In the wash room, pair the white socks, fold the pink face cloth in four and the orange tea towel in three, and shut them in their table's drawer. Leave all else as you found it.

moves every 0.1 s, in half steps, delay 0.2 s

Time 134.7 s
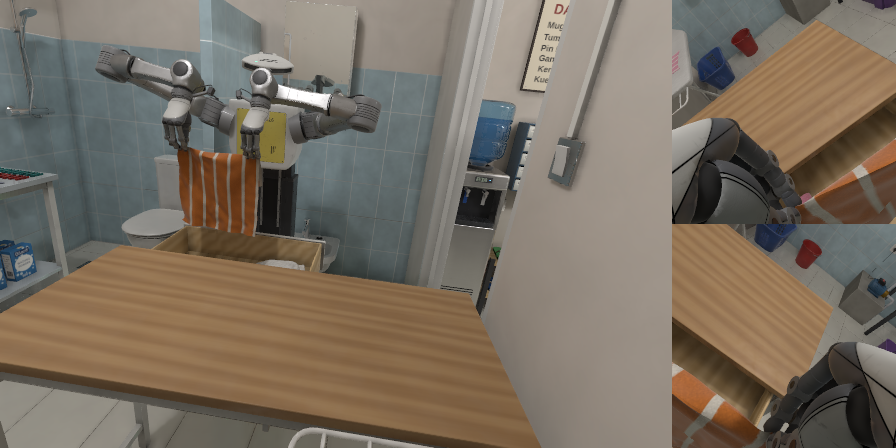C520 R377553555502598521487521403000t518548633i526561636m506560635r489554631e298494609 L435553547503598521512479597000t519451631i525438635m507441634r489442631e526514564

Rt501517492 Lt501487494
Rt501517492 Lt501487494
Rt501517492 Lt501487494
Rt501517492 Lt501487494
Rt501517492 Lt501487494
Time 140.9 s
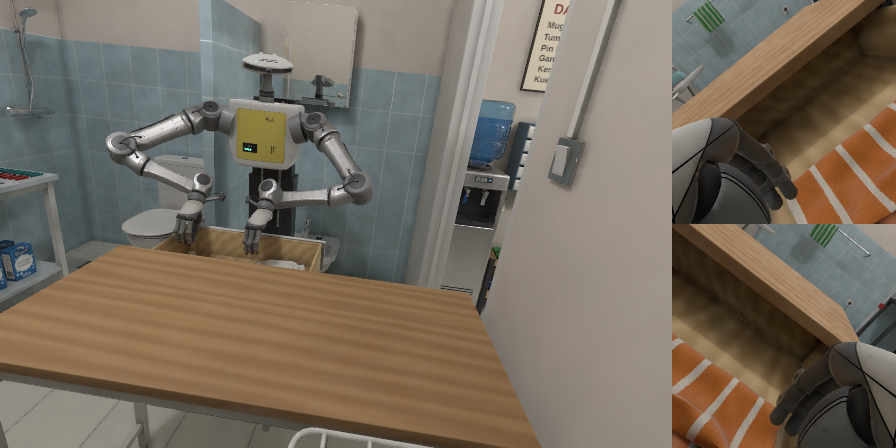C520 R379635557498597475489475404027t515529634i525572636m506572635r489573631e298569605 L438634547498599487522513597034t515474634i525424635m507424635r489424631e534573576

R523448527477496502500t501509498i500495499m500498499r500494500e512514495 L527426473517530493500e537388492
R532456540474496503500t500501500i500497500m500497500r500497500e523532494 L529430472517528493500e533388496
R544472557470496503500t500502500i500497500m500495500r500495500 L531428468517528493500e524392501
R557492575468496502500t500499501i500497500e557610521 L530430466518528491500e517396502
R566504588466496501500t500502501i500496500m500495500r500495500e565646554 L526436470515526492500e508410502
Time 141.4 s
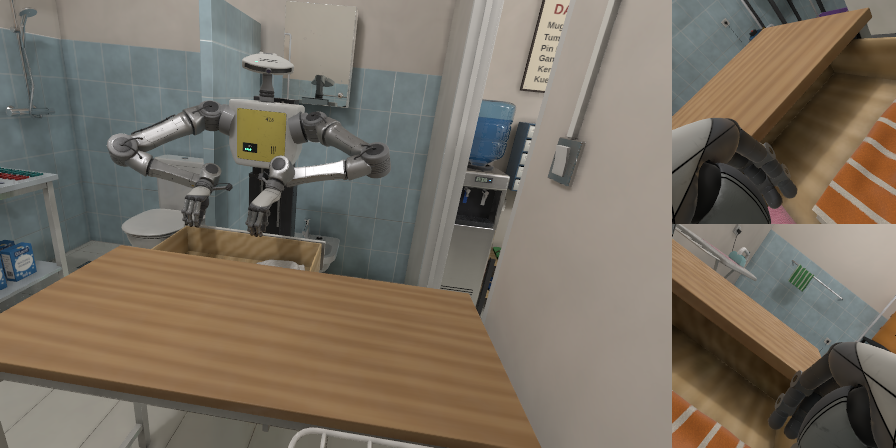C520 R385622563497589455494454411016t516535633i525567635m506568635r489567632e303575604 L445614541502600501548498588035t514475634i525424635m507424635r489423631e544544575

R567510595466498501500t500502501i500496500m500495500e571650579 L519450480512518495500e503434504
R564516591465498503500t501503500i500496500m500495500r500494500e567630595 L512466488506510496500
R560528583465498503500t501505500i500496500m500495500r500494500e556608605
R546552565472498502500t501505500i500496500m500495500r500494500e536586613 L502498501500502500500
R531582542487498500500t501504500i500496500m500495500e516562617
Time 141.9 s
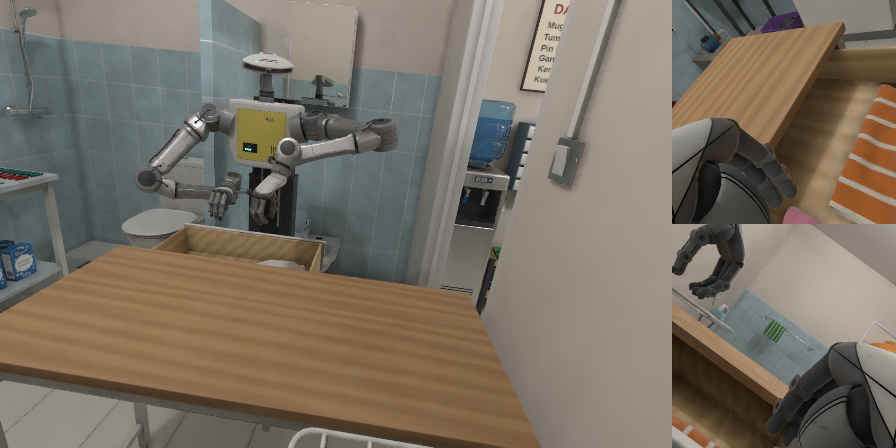C520 R401622584497571430497430429007t516537634i525561635m506561635r489560632e320610624 L451601535508599511562486577035t514475634i525424635m507424635r489423631e546528576

R514596511t501505500i500495500e506536588
R502594483t501505500
R498570472t500503499i500499499m500499499
R499532484t501510496i499494497m500497498
R499506497t502518493i498490496m500494498 L499498502
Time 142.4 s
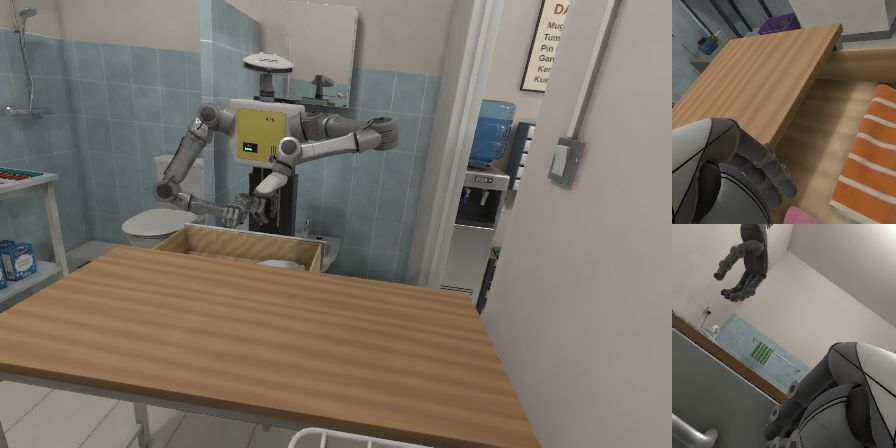C520 R407643588497564423498423436000t517544635i525556636m506555635r489556632e323619642 L451601535508599510563487577035t514475634i525424635m507424635r489423631e546528576

Rt501510496i498494498m500497499
Rt500502500i499498500m500499500
hold
hold
L499500502
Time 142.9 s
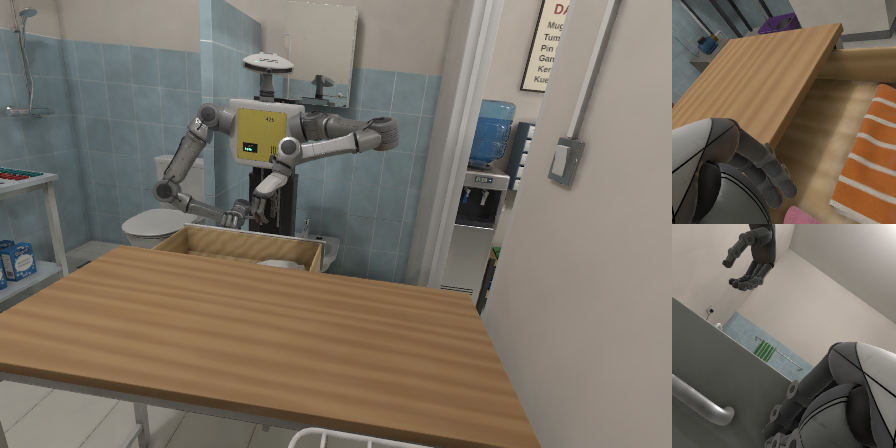C520 R407646587497564423498423436000t518545634i525556636m507554635r489556632e323619642 L451601535508599511562487577035t514475634i525424635m507424635r489423631e546528576

hold
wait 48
R497498483
R496498462
R492500438e496484462
R488500419m500503501e495478451
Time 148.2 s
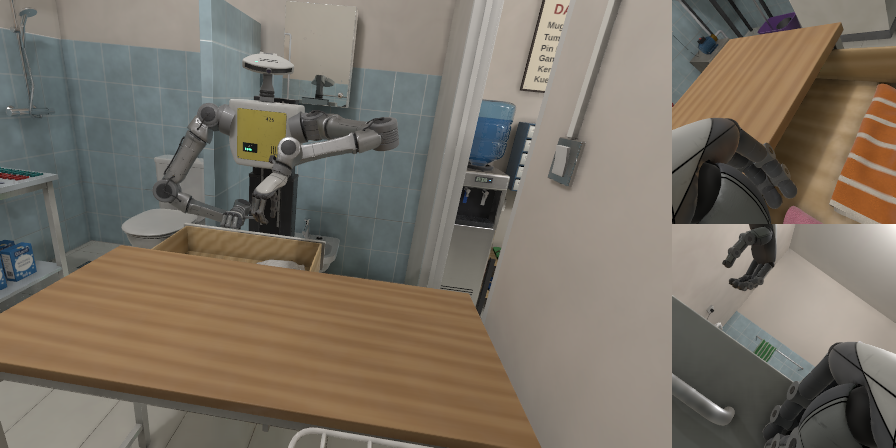C520 R406645584497564423498423436000t518545634i525556636m506553635r489556632e323618640 L451601535508599510562487577035t514475634i525424635m507424635r489423631e546529576

R486502402m500503501e493476446
R486500400e494476448
R486500400e498474450
R486500402e499474451
R486500402i500498499e501474452
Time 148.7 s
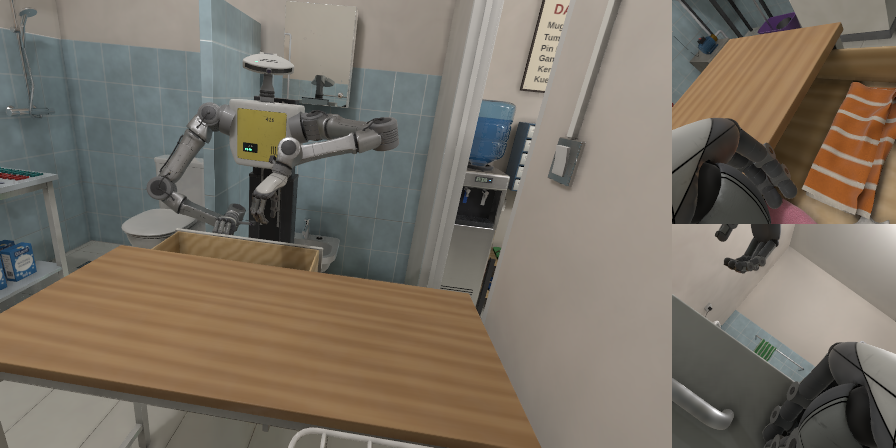C520 R404645563497564423498423436000t517544635i525555635m506551633r489555632e322613628 L451601535508599511562487577035t514475634i525424635m507424635r489423631e546529576

R485498399e503474453
R485498399e508474453
R485498399e509474453
R486500402e513476455
R486500402e516476454
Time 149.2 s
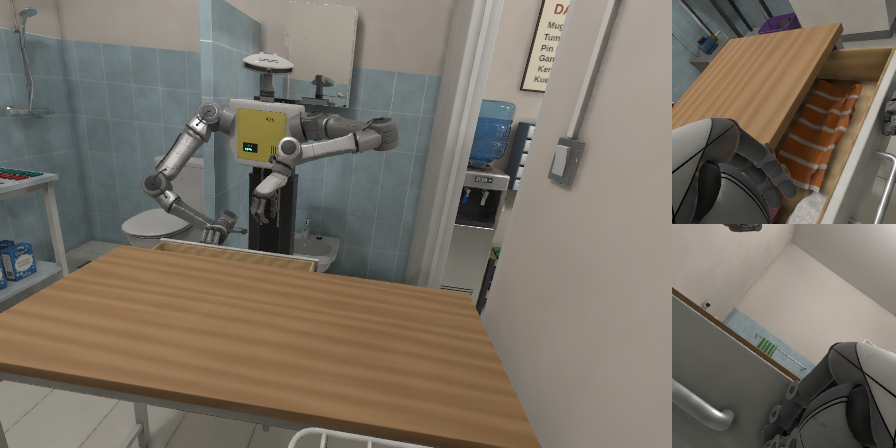C520 R401645538497564423498423436000t517544635i525555635m506550633r489555631e323607616 L451601535508599510562487577035t514475634i525424635m507424635r489423631e546529576

R486498402e519476456
R486498402e521476457
R487498413e524478460
R489498428e521482466
R490498444
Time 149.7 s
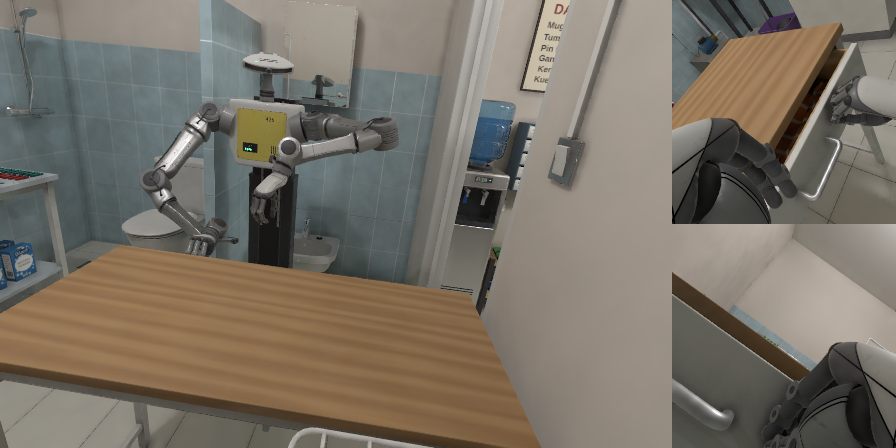C520 R398646513497564423498423436000t517544635i525555635m506550633r489555632e328601605 L451601535508599510562487577035t514475634i525424635m507424635r489423631e546529576

R492498458
R494498477
Rr500503501
Rt501506498
hold
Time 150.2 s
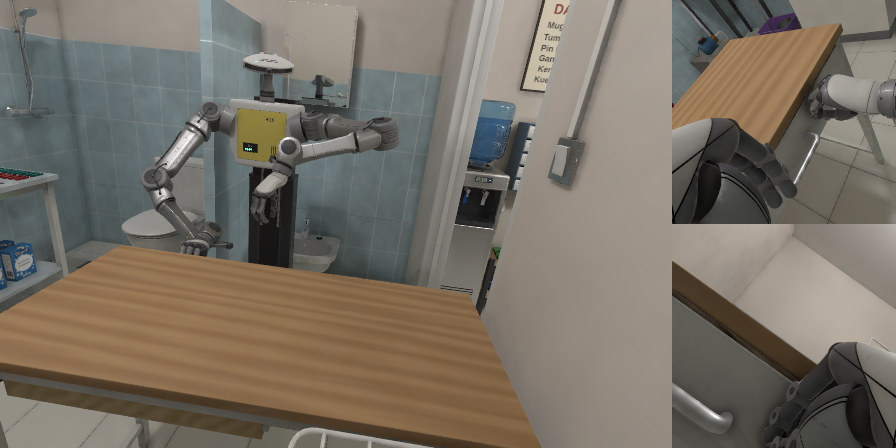C520 R397645504497564423498423436000t517542635i525552634m506547631r489551630e331600602 L451601535508599510563487577035t514475634i525424635m507424635r489423631e546529576

R495502488t501506498i500502501m500508504
R497500514t501504498i500504501m500510504r500506502
R501498543t500502499i501505501m500511504r500506502e483504516
R506494556t499495500i501507501m500510502r500508501e480506519
R505490554t499497501i500504501m500505501r500504500e485506517
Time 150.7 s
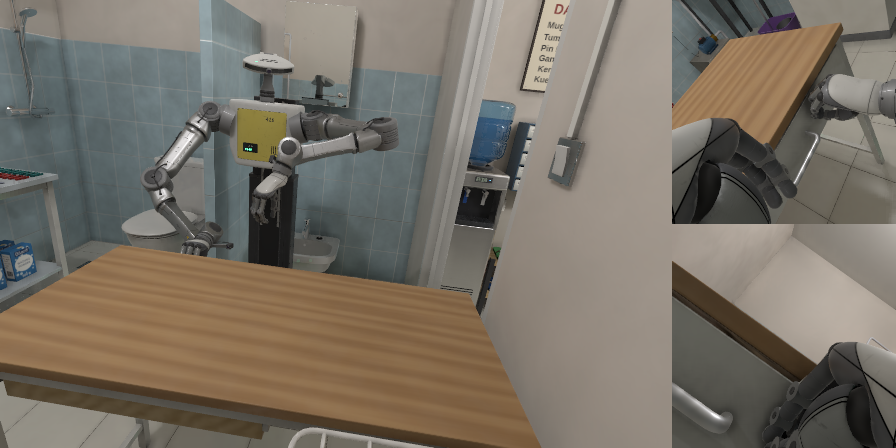C520 R397645506497564423498423436000t517544634i525556635m506553634r489555631e329600604 L451602534508599511562487577035t514475634i525424635m507424635r489423631e546529576

R502492541t499495500i500506500m500506500r500506500
R503494530t500498500i499502500m500503500r500502500
R503494526t499496500i500505500m500505500r500505500
R503494526t500499500i500501500m501501500r500501500
R503492526t499496500i500504500m501504500r500504500
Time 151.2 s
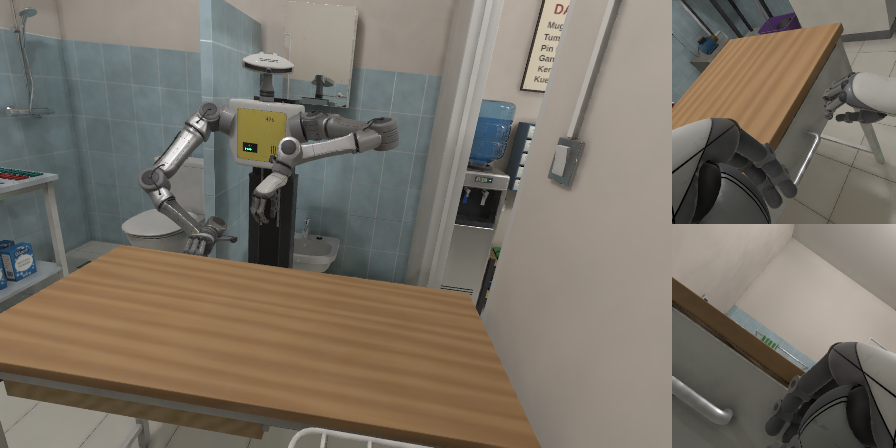C520 R398644517497564423498423436007t517539634i525562636m506562635r489562632e325602608 L451601535508599510562487577035t514475634i525424635m507424635r489423631e546528576

R502492528t500499500i500501500m501501500r500501500
R502492528t499496500i500504500m500504500r500505500
R503494526t499494500i500506500m500506500r500507500
R501496516t499491500i500509500m500509500r500509500e498500499
hold
